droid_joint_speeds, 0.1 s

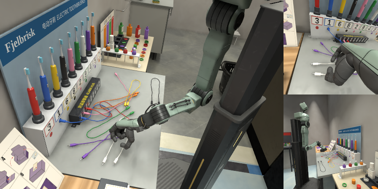R joints -93 -11 116 -34 -81 90, 170 420 69, -7 37 -93, 99 15 -1, 11, tips 22 35 128, 23 78 131, 8 52 90, -14 48 79. Torso joints 716. Base. Camera -314 815 844, 55 -58 -60, -66 -75 11

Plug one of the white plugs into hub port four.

[-0.14, -0.05, -0.24, -0.06, 0.28, 0.11, 0.91, 0.000, 0.000, 0.000, 0.000, 0.000, 0.000, 0.000, 0.000, 0.000, 0.000, 0.000, 0.000, 0.000, 0.000, 0.000, 0.00]
